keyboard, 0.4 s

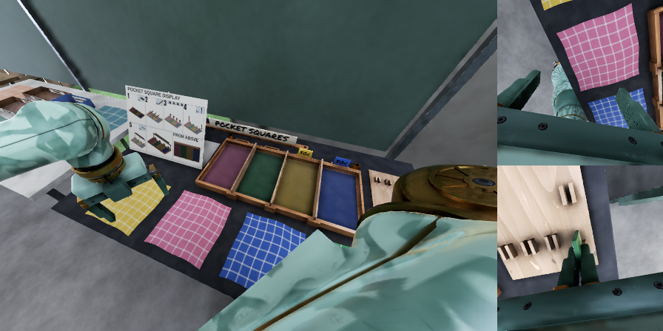R 585 538 186, 4 99 12, 94 1 -35, 5. L -261 355 201, 0 100 0, 82 0 58, 110. Base. Head -35 48. Camera 1387, 0 74 67, 100 0 0

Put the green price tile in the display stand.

R> r13 x5
